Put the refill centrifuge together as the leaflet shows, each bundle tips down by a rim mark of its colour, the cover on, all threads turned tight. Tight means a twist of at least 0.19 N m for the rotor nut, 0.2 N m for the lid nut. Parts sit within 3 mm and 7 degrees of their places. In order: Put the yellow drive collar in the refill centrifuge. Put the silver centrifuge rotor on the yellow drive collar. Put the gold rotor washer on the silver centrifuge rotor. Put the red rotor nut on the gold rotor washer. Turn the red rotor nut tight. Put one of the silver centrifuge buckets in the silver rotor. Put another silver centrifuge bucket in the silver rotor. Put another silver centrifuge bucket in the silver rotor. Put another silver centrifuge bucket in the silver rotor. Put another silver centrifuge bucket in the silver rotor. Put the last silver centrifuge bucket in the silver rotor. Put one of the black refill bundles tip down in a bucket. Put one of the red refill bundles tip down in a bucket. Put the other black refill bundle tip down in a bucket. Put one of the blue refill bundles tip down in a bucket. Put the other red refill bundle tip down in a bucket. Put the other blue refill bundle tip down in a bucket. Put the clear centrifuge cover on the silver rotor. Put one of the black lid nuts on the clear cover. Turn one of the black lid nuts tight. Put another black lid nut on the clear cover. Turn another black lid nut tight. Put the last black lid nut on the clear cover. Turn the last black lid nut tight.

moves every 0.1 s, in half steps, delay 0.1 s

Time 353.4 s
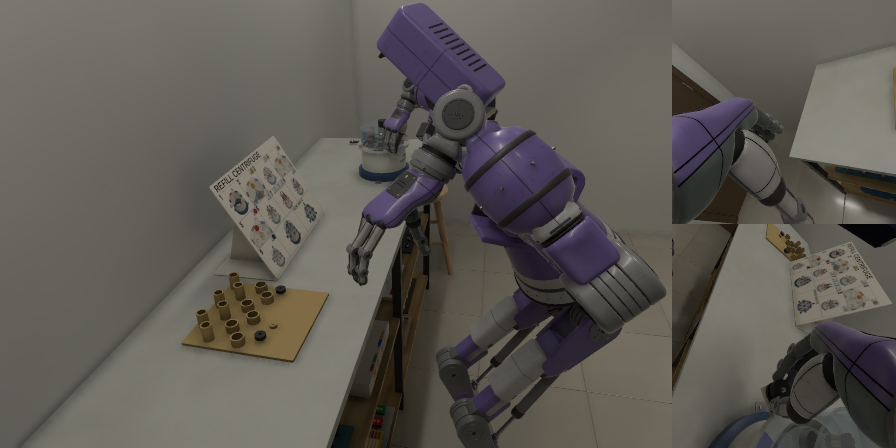C527 R537648690486598513434500425017t513529624i524561625m507561625r490543555e589604640 L510597415500600500591500541096t515512623i521394624m504394625r487393622e578597390

R499500498501524502500
R499498498500524500500t508530488i497489496m498485492
R500498500500524500500
R498498501500524500500
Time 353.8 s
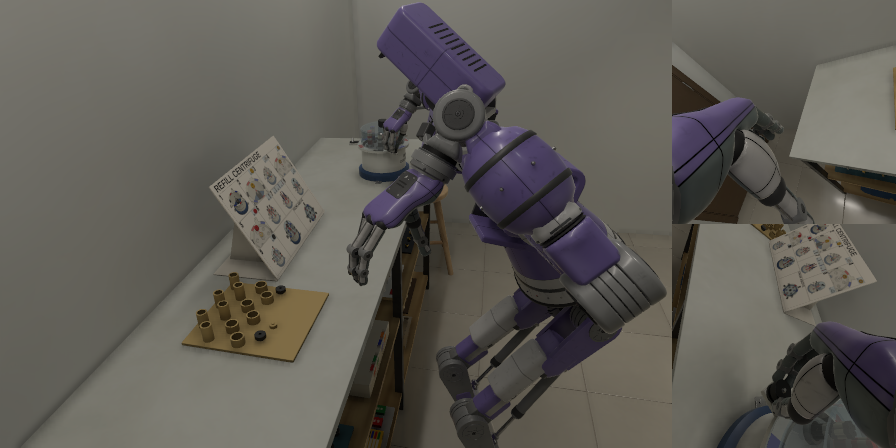C527 R537648690488598515421500438016t510529624i524560624m507561625r490543555e596606638 L510597415500600500591500541096t515512623i521394624m504394625r487393622e578597390

R498498501501522502500
R500498500501516502500t510530488m500485493
R500498500500510500500
R498498501500508500500
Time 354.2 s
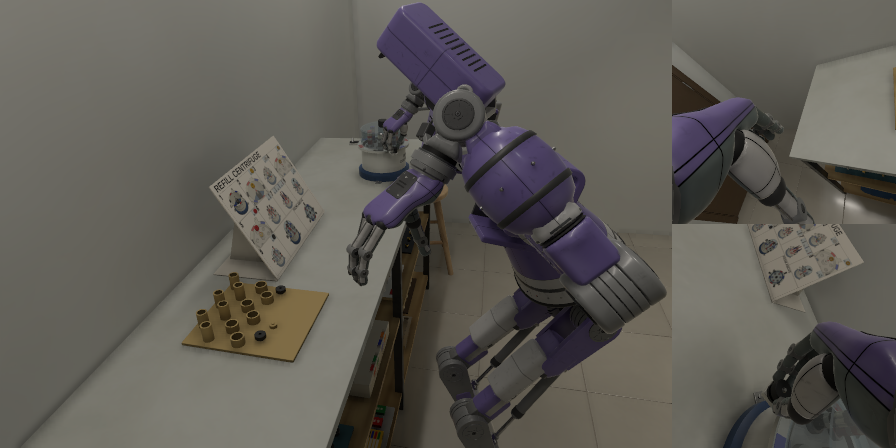C527 R537648690490598517413500451016t511529624i524560624m505561625r490543555e601607636 L510597415500600500591500541096t515512623i521394624m504394625r487393622e578597390

R500498500500510500500t511530488i498488496
R500498500500510500500
R500500500500508500500
R500500500500508500500t512530488
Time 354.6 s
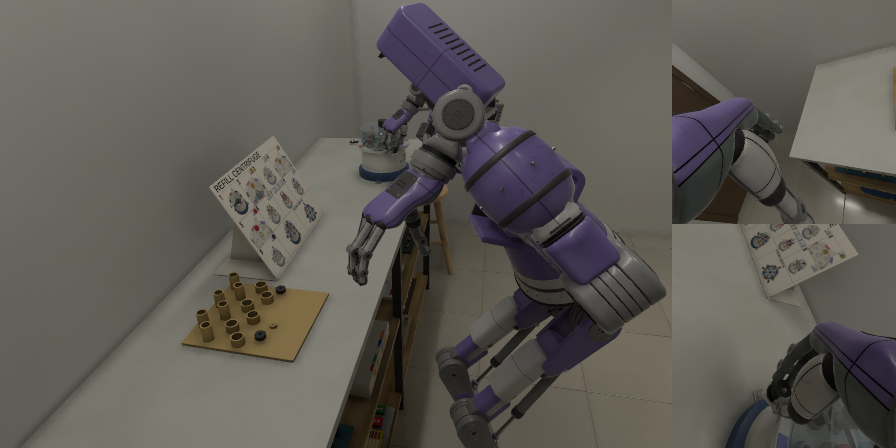C527 R537648690491598517410500456016t511529624i524560625m506561625r490543555e602607636 L510597415500600500591500541096t515512623i521394624m504394625r487393622e578597390

R500498500500508500500
R500498500500508500500
R499500498500510500500t513531487
R499500498500510500500e510492497
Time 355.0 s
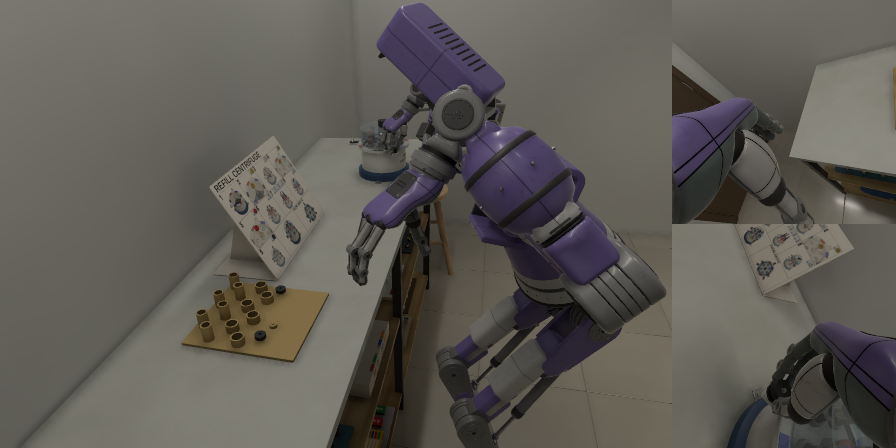C527 R537648690492598517408499460016t511529624i524560625m506561625r490543555e603608635 L510597415500600500591500541096t515512623i521394624m504394625r487393622e578597390

R500498500500508500500
R500500500500498500500t514531487m499484492
hold
hold
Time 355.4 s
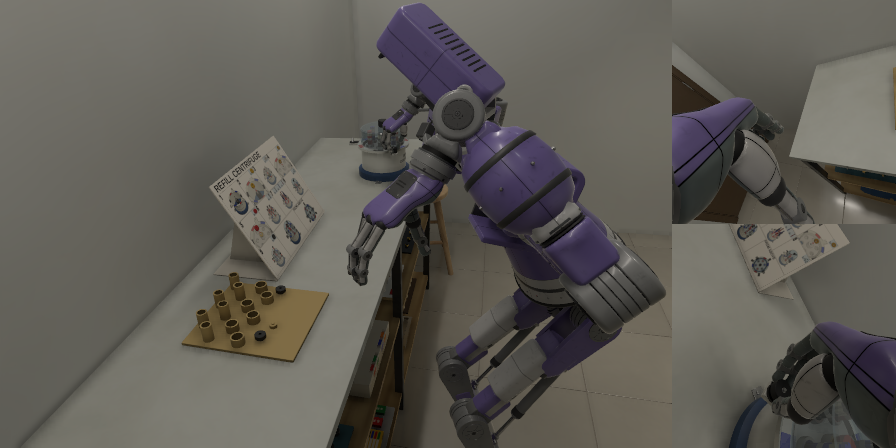C527 R537648690492598517407499463016t512529624i524560625m506561625r490543555e604607635 L510597415500600500591500541096t515512623i521394624m504394625r487393622e578597390

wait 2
Rt509519494i498493497m500491496
Rt502503500i500499500m500498500
Rt500499500i500501500m500501500
Rt500499500i500502500m500501500
Rt501499500i500503500m500502500
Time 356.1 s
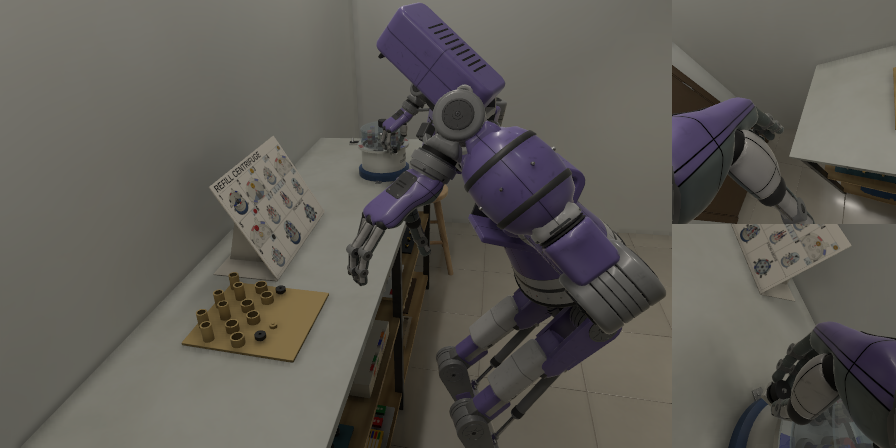C527 R537648690492598517407499462019t511527625i525560625m505562626r490543555e604607635 L510597415500600500591500541096t515512623i521394624m504394625r487393622e578597390

Rt501499500i500503500m500502500
Rt502495499i500507500m500507499r500499503
Rt503496500m500506500r500498506
Rt502498500m501504500r500497507
Rt502501500r500499506
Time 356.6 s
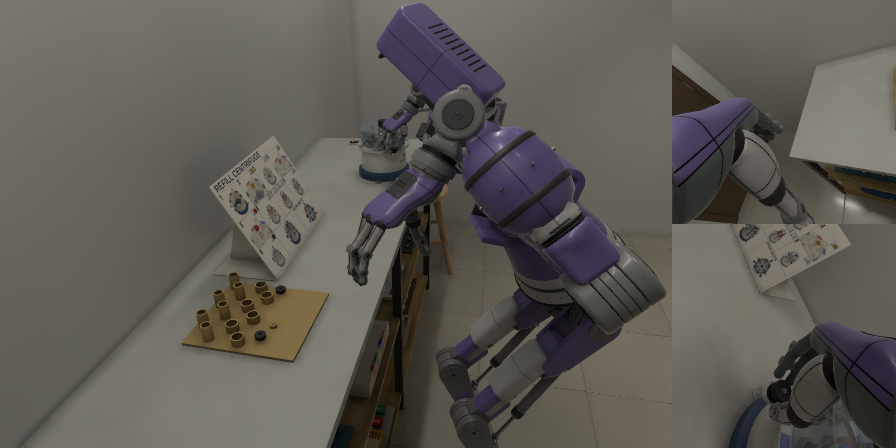C527 R537648690492598518407499463030t513523624i524568625m505569625r490541558e604607635 L510597415500600500591500541096t515512623i521394624m504394625r487393622e578597390

R500488500i499501501r500500504
R500458500t501501500r500500503
R499436498r500500502e488498505
R500436500e485502507
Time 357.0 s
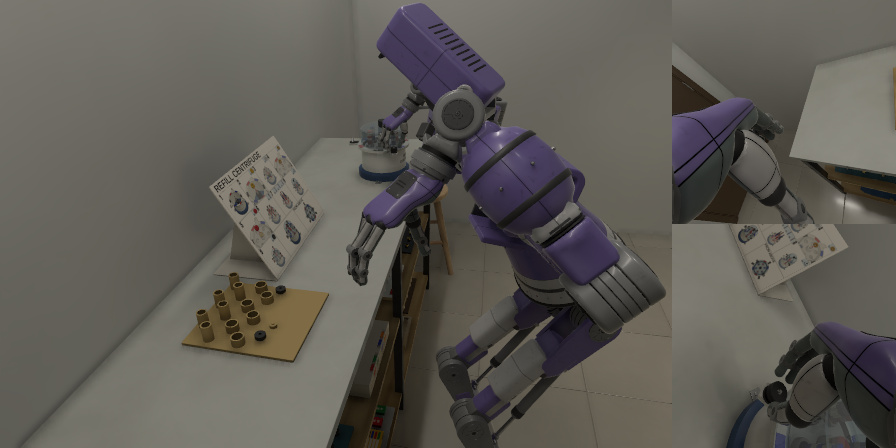C527 R537644690492598518407499463031t515523624i524570626m506570625r490540565e604606635 L510597415500600500591500541096t515512623i521394624m504394625r487393622e578597390

R500452500
R500476500
hold
hold
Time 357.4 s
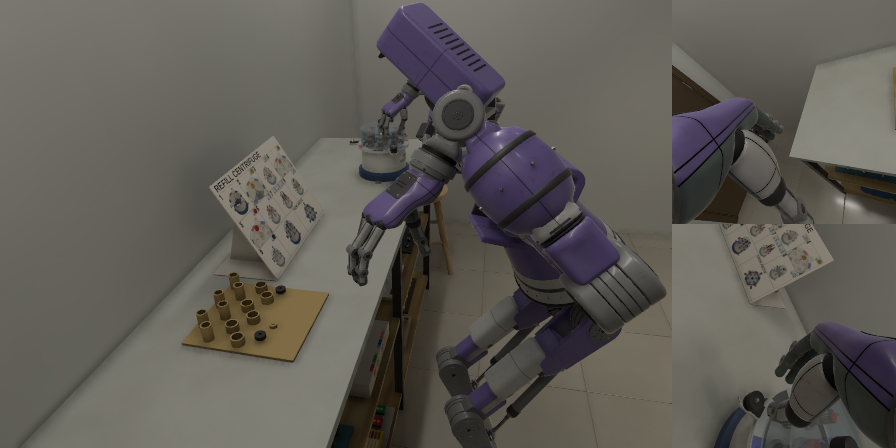C527 R537633689492598518407499463031t515524624i524570626m506570625r490540566e602605636 L510597415500600500591500541096t515512623i521394624m504394625r487393622e578597390

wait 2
B501501503
B503505514
B505512531
B508519547
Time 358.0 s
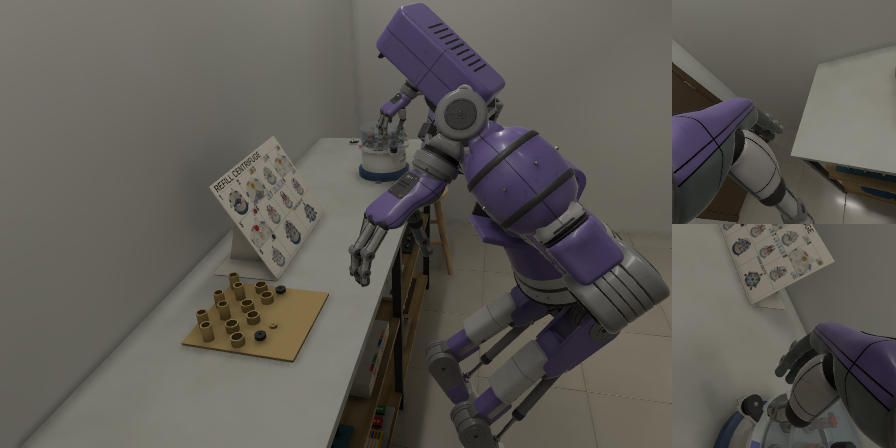C527 R534634688492598517408499461031t515524624i523570626m506570625r490540566e599605635 L511597413500600500590500543096t515512623i521394624m504394625r487393622e580597389

B510523559
B510524561
B510523560
B509520551
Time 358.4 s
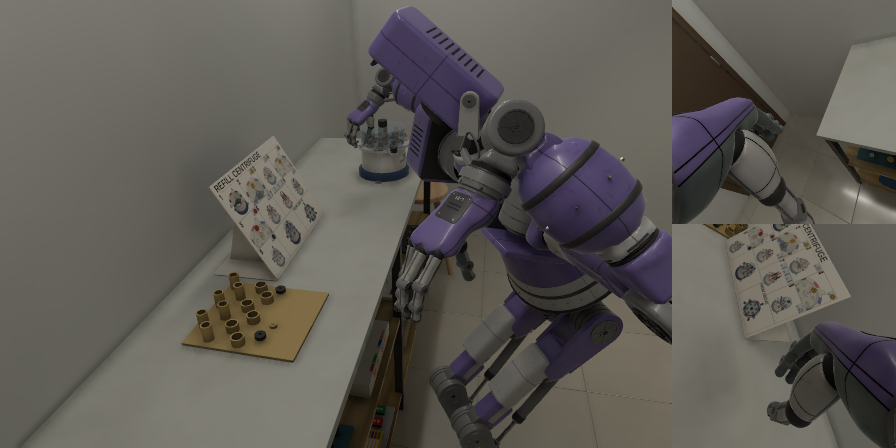C527 R502633666489598516416499446031t515524624i523570626m506570625r490540566e576605626 L526597392500600500582500557096t515512623i521394624m504394625r487393622e598597380

B506514536
B503507519
hold
hold
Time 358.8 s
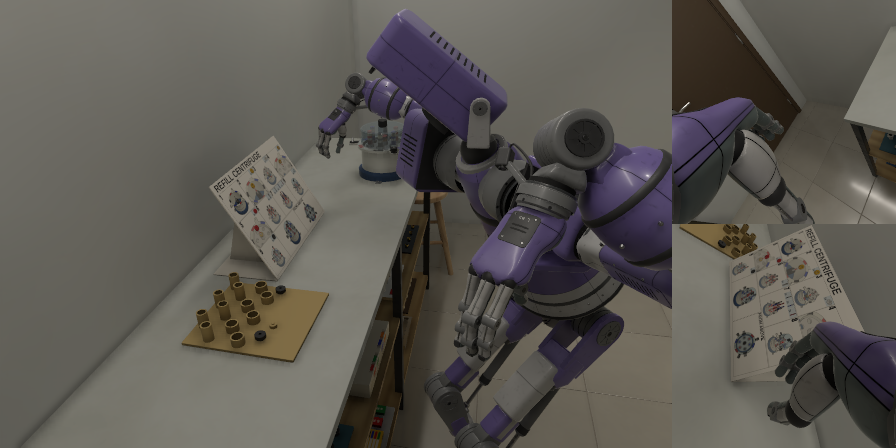C527 R483633648488598515422500437031t515524624i523570626m506570625r490540566e561605617 L538597378500600500575500566096t515512623i521394624m504394625r487393622e611597375

hold
hold
hold
hold
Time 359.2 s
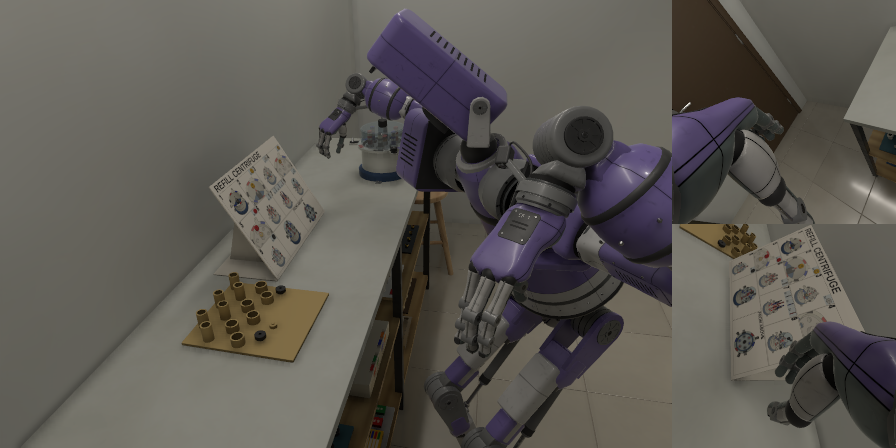C527 R483633649488598515422499437031t515524624i523570626m506570625r490540566e561605617 L538597379500600500575500566096t515512623i521394624m504394625r487393622e611597375

R499502496500502500500
R490506469500510500500
R483510439497520500500
R477512415496526501500
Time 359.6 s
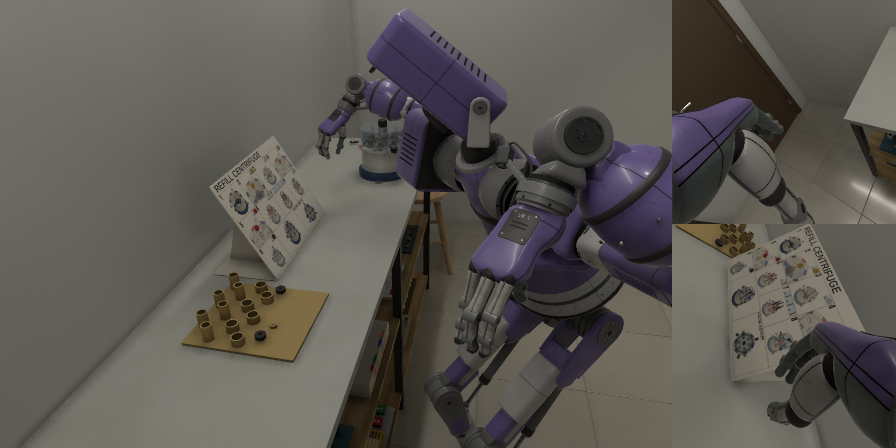C527 R483634646488598515420500440031t515524624i523570626m506570625r490540566e563606617 L538597379500600500575500566096t515512623i521394624m504394625r487393622e611597375

R474514405496530501500
R472518396493532501500
R473518398493532501500e516510495
R472516399493532501500e503508497 Le499502498
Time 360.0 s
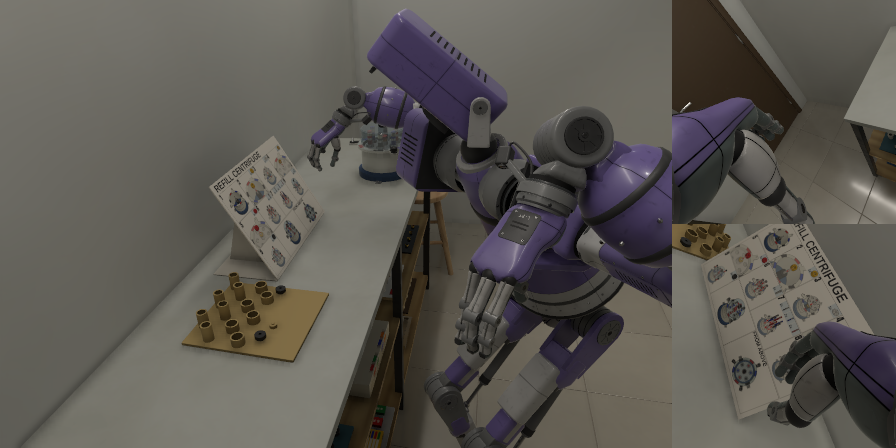C527 R477637626491599514409498459031t515524624i523570626m506570625r490540566e571608615 L538597379500600500575500566096t515512623i521394624m504394625r487393622e611597375

R470516398494534502500
R472518399494532499500e474500506
R472518396494532499500e457512507 Le501500502
R473514401494534502500
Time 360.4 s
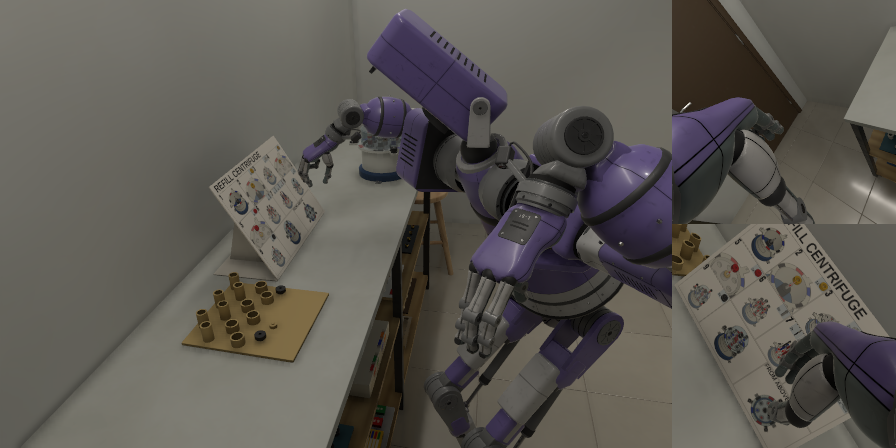C527 R471641603495599512402497483031t515524624i523570626m506570625r490540566e569609615 L538597379500600500575500566096t515512623i521394624m504394625r487393622e610597375

R473516401494534502500
R470518398494534499500
R470516398494534499500
R473516401493532501500
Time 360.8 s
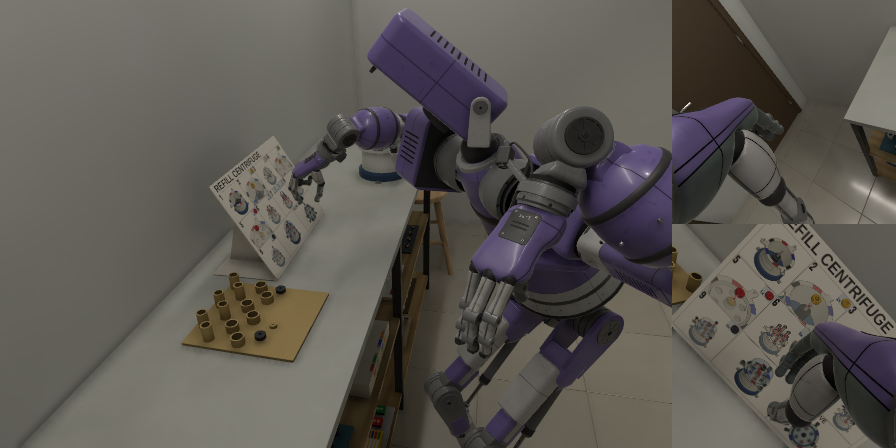C527 R465645581497599510400496509031t515524624i523570626m506570625r490540566e552608617 L538597379500600500575500566096t515512623i521394624m504394625r487393622e611597375

R473516401493532501500
R473516401494532499500
R472518399496534501500
R472518399494534499500
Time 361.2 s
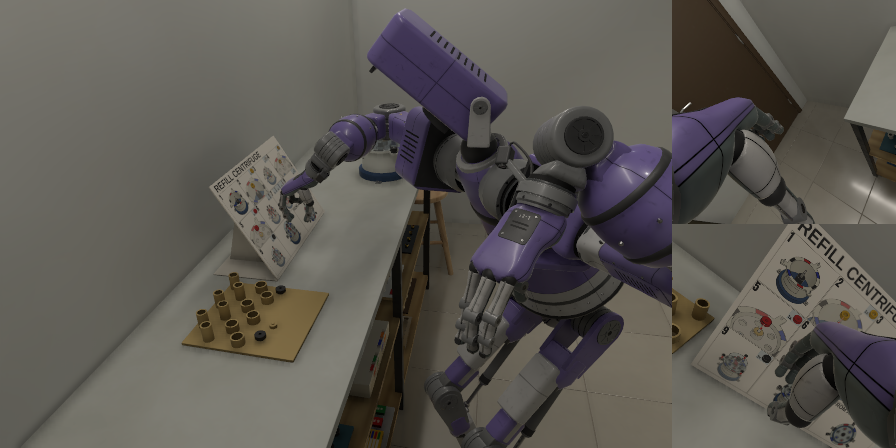C527 R459648559499600506406497533031t515524624i523570626m506570625r490540566e523601612 L538597379500600500575500566096t515512623i521394624m504394625r487393622e611597375

R472518396494532499500
R473522398496532501500e385466395
R473530401496532501500e400464388
R476542414496528501500e424478397
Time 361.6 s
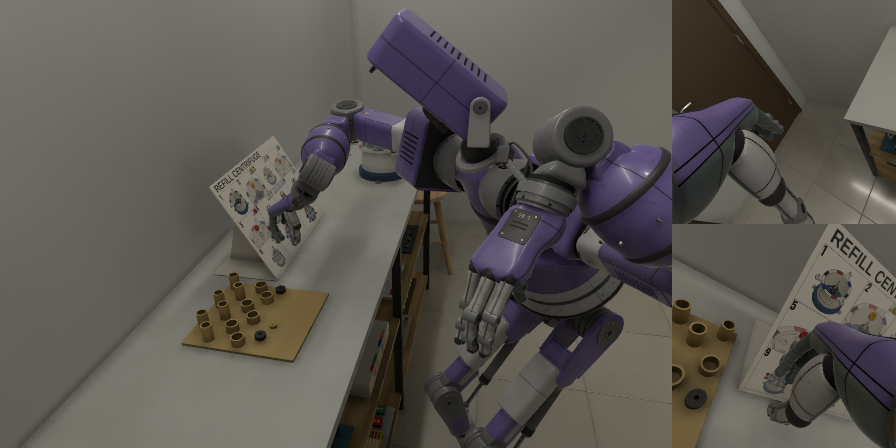C527 R453653536500600503417498555031t515524624i523570626m506570625r490540566e495593592 L538597379500600500575500566096t515512623i521394624m504394625r487393622e611597375

R481552430496522501500e442502410
R488554450497516500500
R494546474497508500500
R498526491
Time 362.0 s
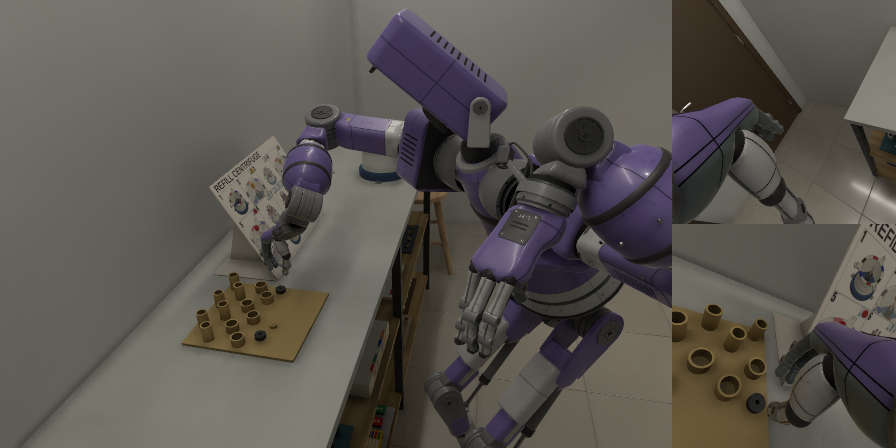C527 R449664521500600501428500569031t515524624i523570626m506570625r490540566e481592572 L538597379500600500575500566096t515512623i521394624m504394625r487393622e611597375

hold
hold
R500500500500500500500
R498502501
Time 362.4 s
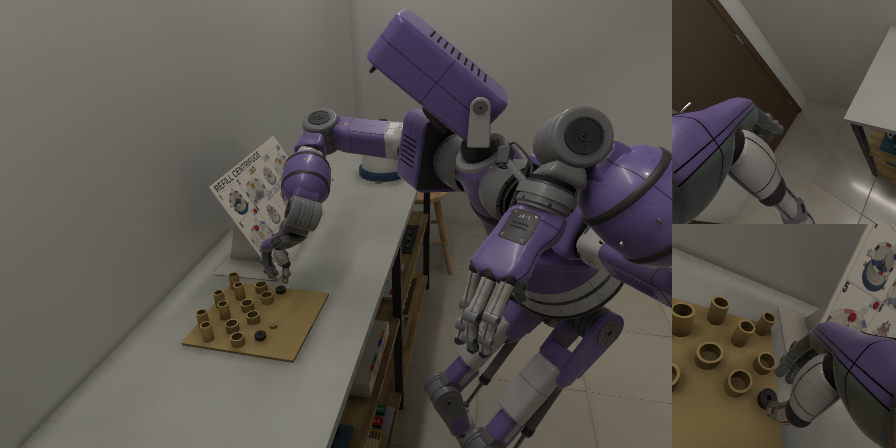C527 R448667519500600500429500570031t515524624i523570626m506570625r490540566e480593571 L538597379500600500575500566096t515512623i521394624m504394625r487393622e611597375

R498518501
R498534501
R498540501
R500538500
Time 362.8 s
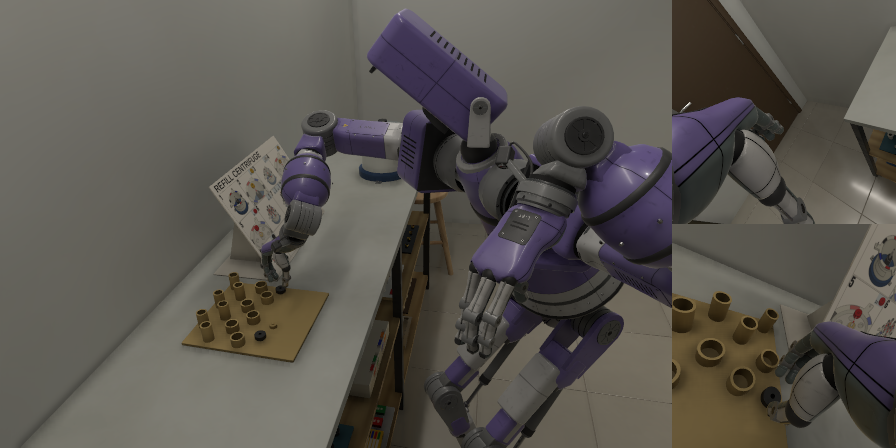C527 R448671520500600500429500570031t515524624i523570626m506570625r490540566e480595570 L538597379500600500575500566096t515512623i521394624m504394625r487393622e611597375

R502522499
hold
hold
hold
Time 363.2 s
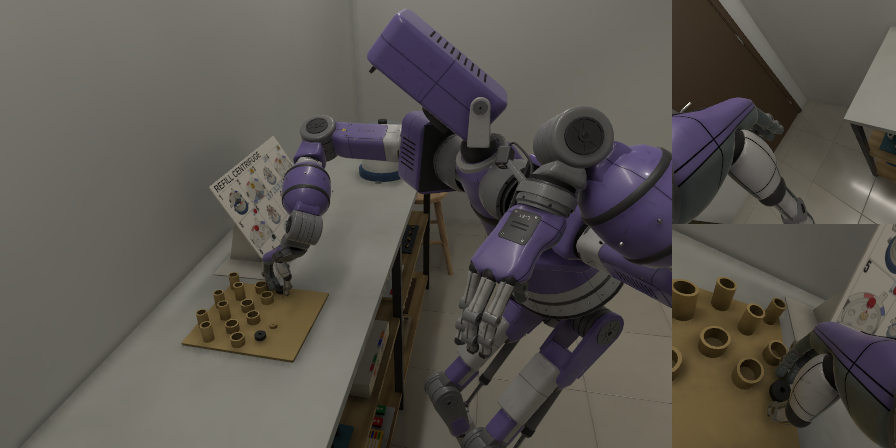C527 R448676520500600500429500570031t515524624i523570626m506570625r490540566e479597569 L538597379500600500575500566096t515512623i521394624m504394625r487393622e611597375

hold
R498500501
R500500503
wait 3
Rt500504500i500494500m500495500
hold
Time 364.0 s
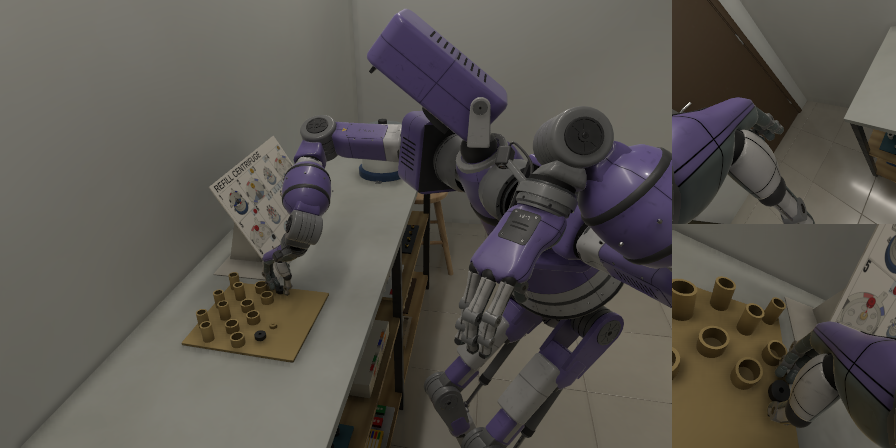C527 R448676520500600500429500570030t515524624i523569626m506569625r490540566e479597569 L538597379500600500575500566096t515512623i521394624m504394625r487393622e611597375

Rt500504500i500494500m500495500
Rt500504500i500494500m500495500
Rt500499500i500498499m500495500
Ri500499499m500497500
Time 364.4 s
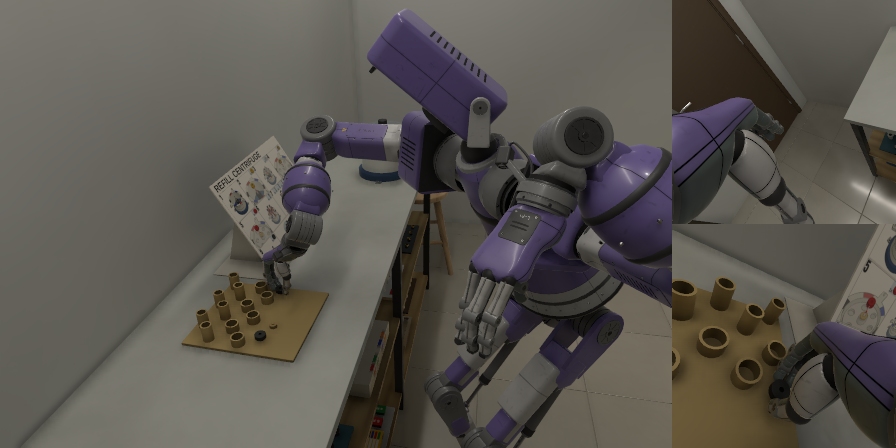C527 R448676520500600500429500570021t515527624i524563626m506563626r490540566e479597569 L538597379500600500575500566096t515512623i521394624m504394625r487393622e611597375

Rt501507499i500495499m500498499r500500499
Rt501515496i499492498m500497497r500500497
Rt501512497i499494498m500498498
Rt501512497i499494498m500496498r500500497
